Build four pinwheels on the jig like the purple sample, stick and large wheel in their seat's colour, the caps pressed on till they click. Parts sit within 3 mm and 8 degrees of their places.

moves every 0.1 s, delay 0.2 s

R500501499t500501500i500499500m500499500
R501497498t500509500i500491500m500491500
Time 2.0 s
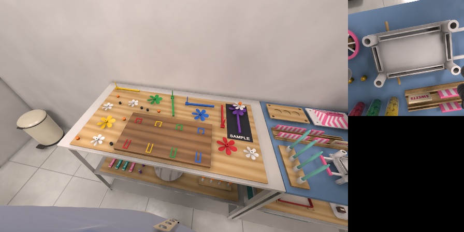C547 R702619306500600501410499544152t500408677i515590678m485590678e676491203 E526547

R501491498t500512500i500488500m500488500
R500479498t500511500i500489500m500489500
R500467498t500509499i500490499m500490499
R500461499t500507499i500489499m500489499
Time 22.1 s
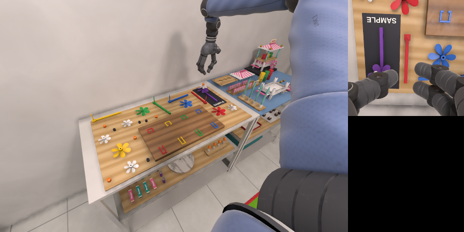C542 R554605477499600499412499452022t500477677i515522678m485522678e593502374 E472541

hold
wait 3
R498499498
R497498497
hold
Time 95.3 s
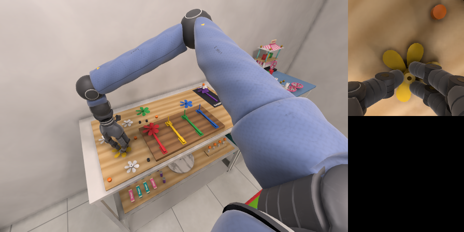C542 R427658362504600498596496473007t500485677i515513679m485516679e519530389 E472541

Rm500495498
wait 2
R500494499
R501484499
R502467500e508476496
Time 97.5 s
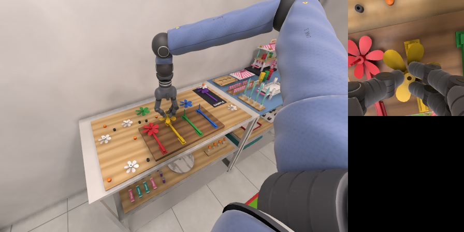C542 R490632399499600499596501527005t500486677i515512678m485515678e591515381 E472541

hold
hold
hold
R495500506500502500500
R491500512500503499500
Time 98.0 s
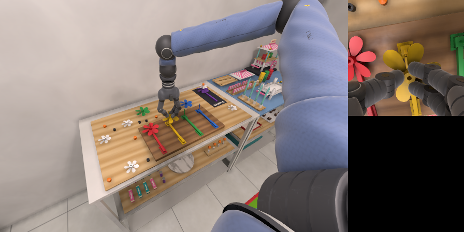C542 R492634400500600500596500529005t500486677i515512678m485515678e594517380 E472541

R490501513500504499500
R492502510500503499500e490498503
R496503505
R498505501
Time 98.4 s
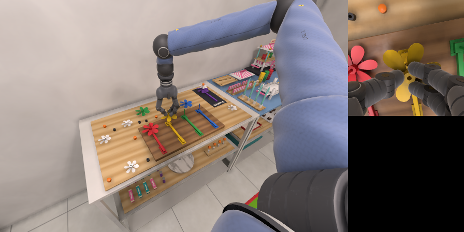C542 R490635405500600499597500525005t500486677i515512678m485515678e590517381 E472541

R500509499
R500512499
R500509498
hold
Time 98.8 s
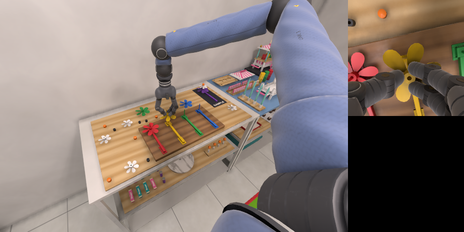C542 R489637406501600499597499524005t500486677i515512678m485515678e588517382 E472541

hold
hold
R499505499
R499512499
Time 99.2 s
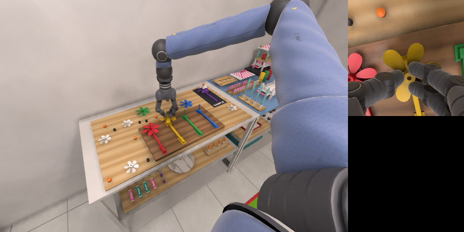C542 R489639406501600499597499524005t500486677i515512678m485515678e587519383 E472541

R500519499
R500521499
R500518498
R500513498m500497499
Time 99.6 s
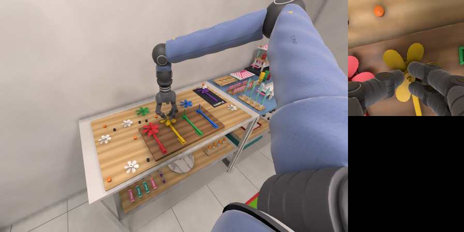C542 R489645406501600499597499524005t500486677i515512678m485515678e587521384 E472541

Rt500502499i500499499m500499500
R500502499t500498499i500503499m500501500
Rt500495500i500506500m500503500
Rt500495500i500506500m500503500
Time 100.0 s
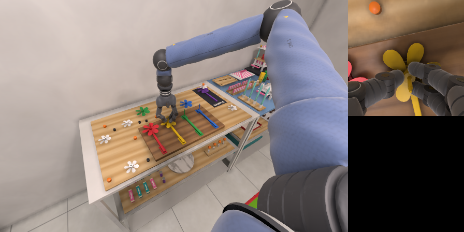C542 R489649406501600499597499524005t500486677i515512678m485515678e586524385 E472541

Rt500496500i500505500m500503500
hold
Ri500501500
R499499498m500499500
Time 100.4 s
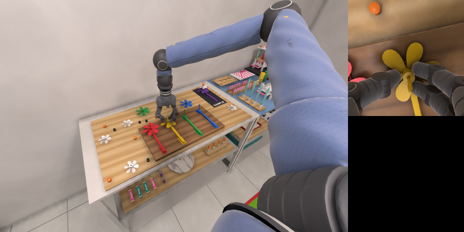C542 R489649406501600499597499524015t500481677i515518678m485518678e586524385 E472541

R499493498i500499500m500499500e502494498
R500485499t500497500i500502500m500502500e505489496
R500474499500499501500m500503500
R500467500
R501473500
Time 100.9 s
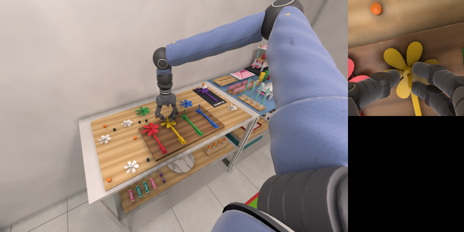C542 R489646406501600499597500524016t500480676i515519678m485518678e587522384 E472541

R500482500501499500500
R499492499
hold
hold
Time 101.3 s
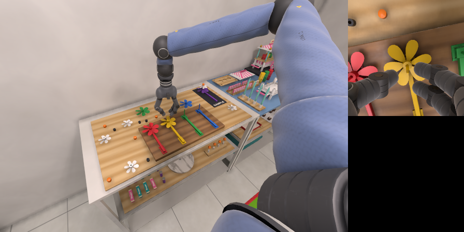C542 R489636407499600500597501526021t500477677i515521678m485521678e590517382 E472541

R498498500
R494496503500499500500
R482499512500496499500
R470504521500493499500e462496509
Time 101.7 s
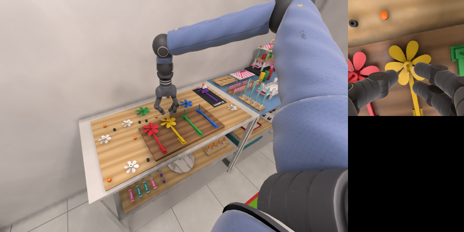C542 R489634407499600500597501526021t500477677i515521678m485521678e589517382 E472541

R458510529500490498500t500504499i500498499m500497499
R452512534501488499500t500501500i500501500m500499500
R449513536501487499500t500504499i500497499m500497499
R450512536502487499500t500499501i500500501m500501501
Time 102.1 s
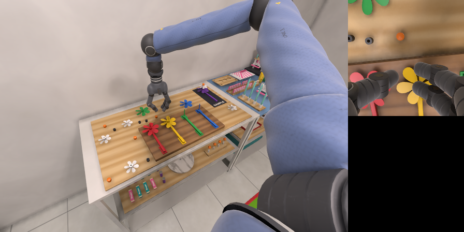C542 R475636417501600499593499537019t500479676i515520678m485520678e575515385 E472541

R450514535502488499500m500501500e434508505
R453517534502488499500e436510502
R460521529502490500500t500499500
R470524521502492500500
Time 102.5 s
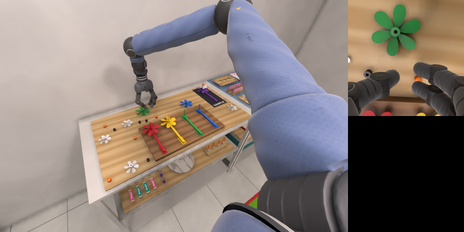C542 R454642433503600500584497553019t500479677i515520678m485520678e548518389 E472541

R483522512
R494516504502498500500
R501509500
hold
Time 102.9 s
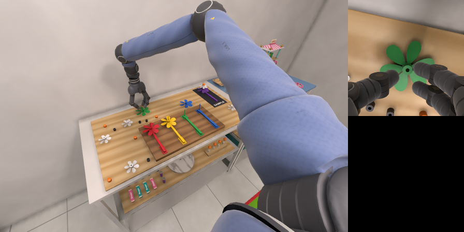C542 R444651442504600502579496561019t500478677i515520678m485520678e530524389 E472541

hold
R499500499
R499501499
R499506499500502500500
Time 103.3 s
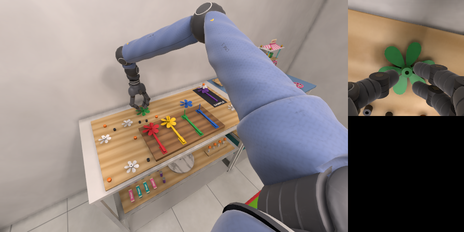C542 R444653442504600503579495562019t500478677i515520678m485520678e529526390 E472541

R499511499500503500500
R499513498
R499511498
R499506499
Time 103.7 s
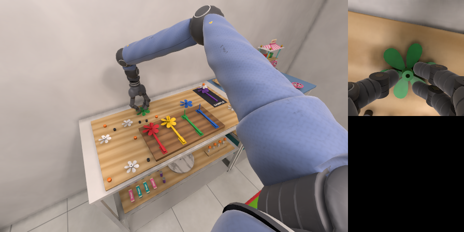C542 R444656442504600502580495559019t500478677i515520678m485520678e529528390 E472541

R500502499
Rt500504500i500496500m500497500
Rt500505500i500495500m500496500
Ri500495500
